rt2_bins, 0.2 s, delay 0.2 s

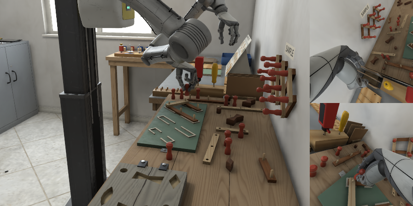R 379 18 923, 5 3 -100, 96 26 5, 5, tips 17 41 133, 25 62 135, 7 62 135, -11 47 60. L 564 247 1108, 0 0 -100, -70 71 0, 45, tips 14 -20 134, 26 -82 135, 7 -81 136, -11 -44 71. Camera 413 -1218 1275, -14 94 -33, 99 14 0

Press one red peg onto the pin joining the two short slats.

0 128 128 128 128 128 128 255 128 128 128 128 128 128 128 128 128 128 128 128 128 128 128 128 128 128 143 128 128 128 128 128 128 128 128 128 128 128 128
